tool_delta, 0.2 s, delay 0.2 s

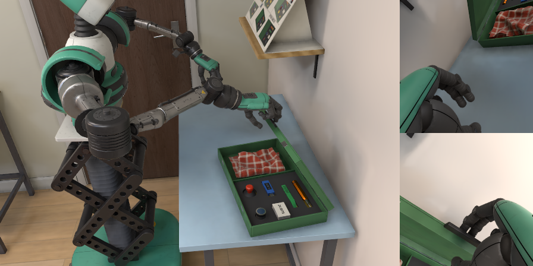R 166 592 958, 39 92 7, 90 -40 16, 34, tips 15 22 124, 23 72 125, 6 72 125, -10 40 66, -22 39 60. L -1 677 1406, 8 100 -5, -84 9 53, 30, tips 15 -24 125, 24 -69 125, 6 -69 126, -10 -40 66, -21 -39 60. Base. Camera 855, -4 54 84, 100 7 0

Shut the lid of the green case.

R499404540484499500499t500500500i500501500m501499500r500500501l500500500 L500500501500500500499t500500500i500500500m500500500r500500499l500500500 B500500500
